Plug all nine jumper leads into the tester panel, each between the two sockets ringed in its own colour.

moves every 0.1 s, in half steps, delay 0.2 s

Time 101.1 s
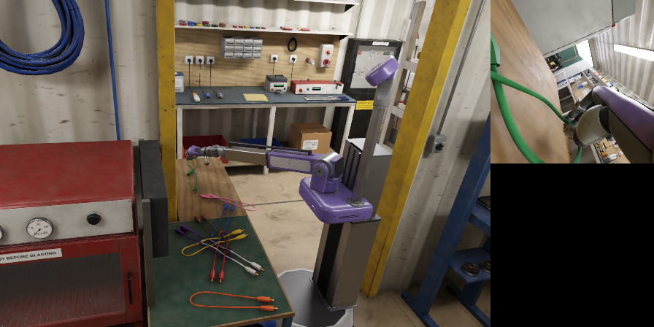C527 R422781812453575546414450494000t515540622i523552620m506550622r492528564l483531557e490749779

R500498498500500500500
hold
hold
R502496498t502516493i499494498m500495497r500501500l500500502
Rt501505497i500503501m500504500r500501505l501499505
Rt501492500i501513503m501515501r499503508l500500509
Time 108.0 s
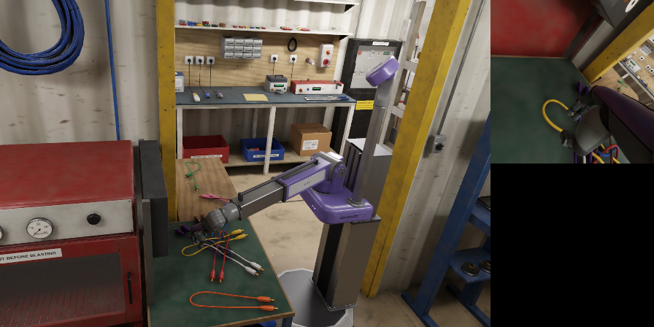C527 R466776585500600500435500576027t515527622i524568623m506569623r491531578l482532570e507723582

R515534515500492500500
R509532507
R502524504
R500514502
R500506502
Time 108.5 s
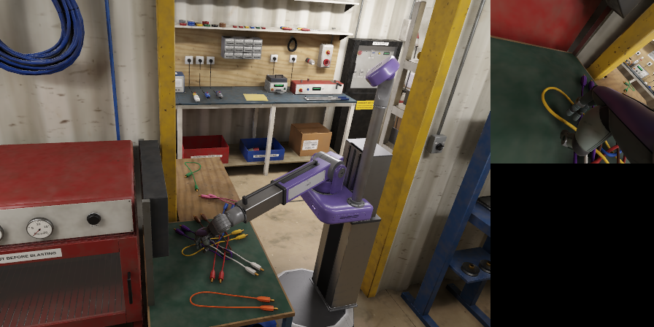C527 R469785587500600500431500572027t515527622i524568623m506569623r491531578l482532570e511731586

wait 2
R502498502m500499500
Ri500496500m500498500
R500496502t500504500i500492499m500495500
Ri500492499m500495500
Ri500494499m500495500
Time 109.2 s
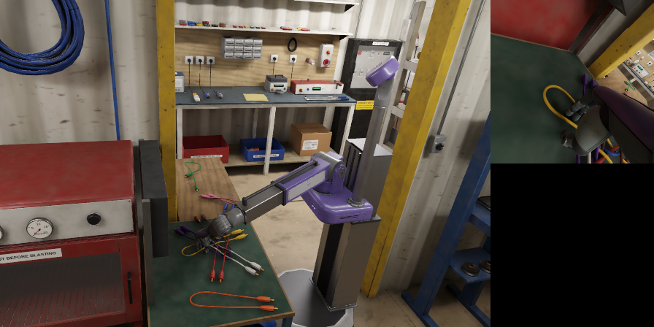C527 R469785587500600500431500572024t515527622i524565623m506567623r491531578l482532570e511731585

Rt500503501m500495500
Rt500503501i500497500m500495500
Rt500504500i500496499m500495500
Rt500506500i500496499m500495500
Rt500506500i500496499m500495500
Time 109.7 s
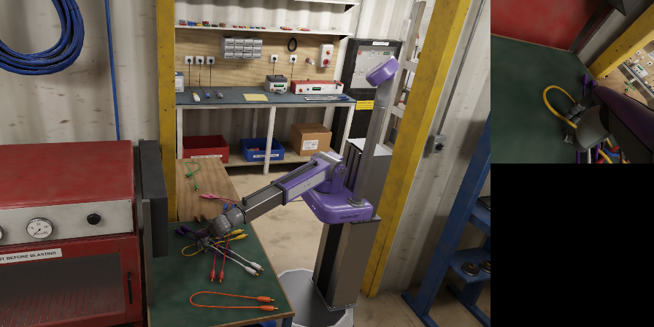C527 R469785587500600500431500572011t515533622i524558622m506559623r491531578l482532570e511731585

Ri500497499m500495500
Rt500505500i500496499m500494500
Rt500506500m500494500
Rt500507499m500493499
Rt499502499i499494498
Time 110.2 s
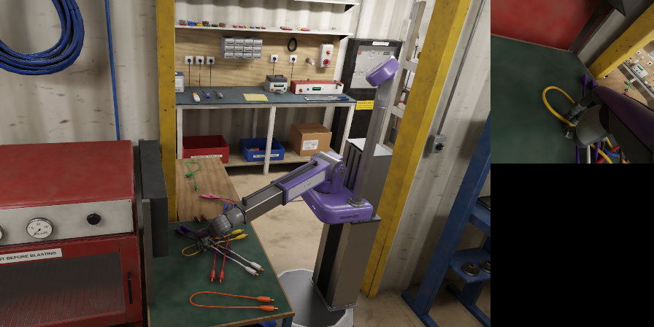C527 R469785587500600500431500572002t516537623i525555621m506554624r491531578l482532570e511731585

Rt500508497i499496499m500494497
Rt501516494i498493498m499491495r500499497l501499498
R502500502t502523491i497491497m498488494r500499496l501499496
Rt502524490i497490496m498487493r500499496l502499496
Rr500499496l502499496
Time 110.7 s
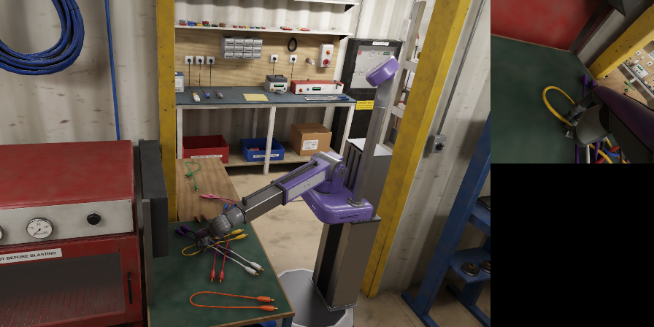C527 R469785587500600500431500572000t515538623i525553621m506552624r492531576l482532568e511731585

Rm501488494r500499496l502500496
Rt503521491r500499496l501499496
Rr500499496l501499496
Ri497491497r500499496l500499496
Rr500499496
Rr500499496
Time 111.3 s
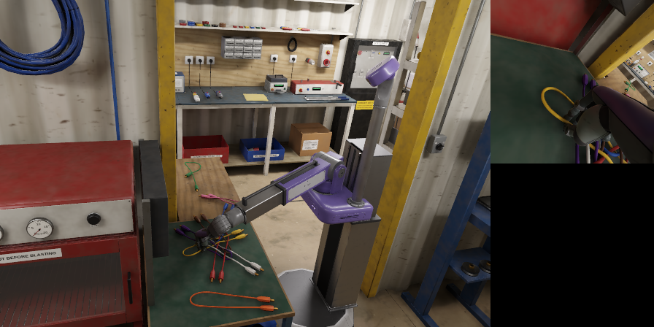C527 R469785587500600500431500572000t515540623i525552620m503550624r492529571l484530561e511731585

Rr500499496l500501499
Rr500500496l500501499
R502492504
R502480504l501501499
R502456504498498500500r500501497
R502428504
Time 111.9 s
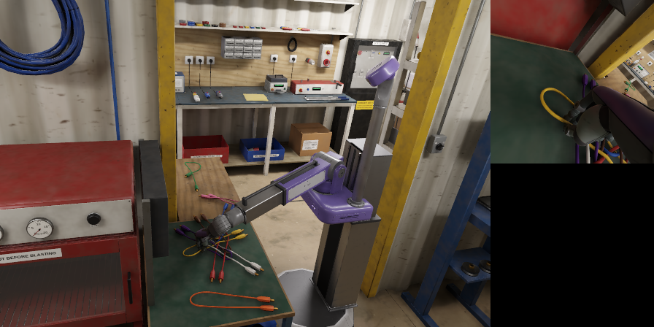C527 R469784587500600500431500572000t515540623i524552620m503550624r492528566l483531557e511730586

R505406508500496500500
R507392511500494500500
R511386513500492500500
R513386515500492500500
R514384517500492500500
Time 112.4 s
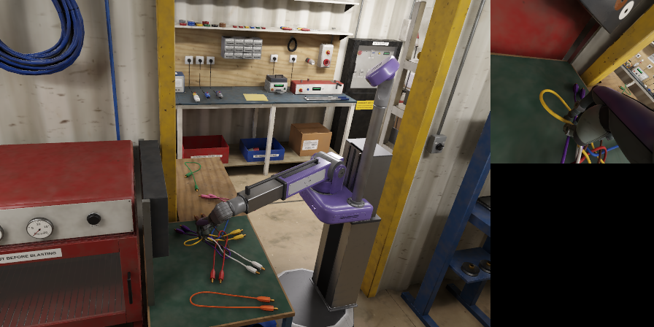C527 R470764589500600499428500569000t515540623i524552620m503550624r492529564l484531556e513710589

R514386519500490500500
R516384519500490500500
R516386519502490500500
R516386519502488500500
R516388519500488500500
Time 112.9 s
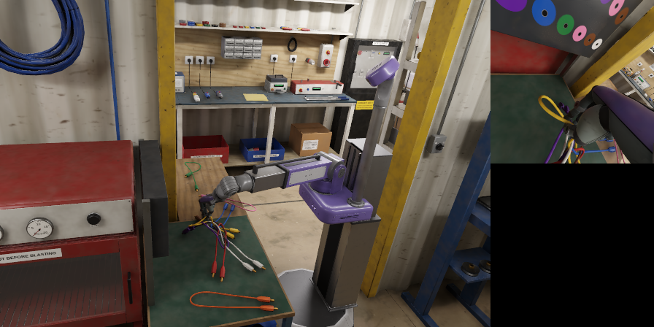C527 R474735592500600499423500563000t515540623i524552620m503550624r492529564l484531556e518686594

R516386519500488500500
R516386519500490500500
R514384519500490500500
R514386521500490500500
R514384521500490500500
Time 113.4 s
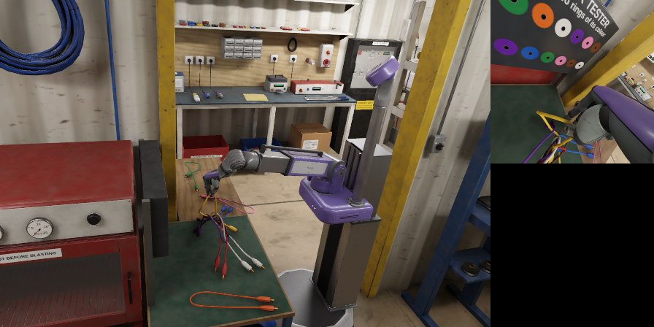C527 R478707596500600500417500555000t515540623i524552620m503550624r492529564l484531556e522663599

R516384519500490498500
R514384517500490498500
R514384517500490500500
R512384517500492500500
R511382515502494500500
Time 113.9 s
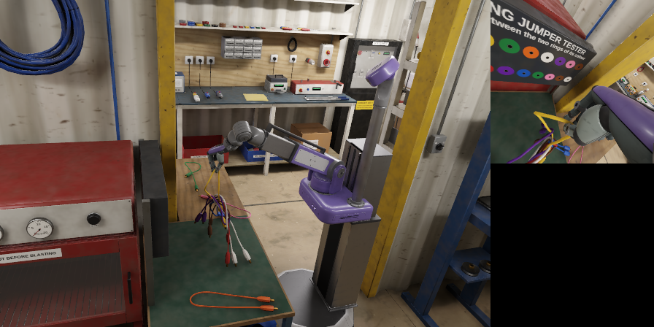C527 R481679600500600499412500548000t515540623i524552620m503551624r492529564l484531556e525638604

R507388511502496500500
R507392507500496500500
R505412506
R502438504
R500464504
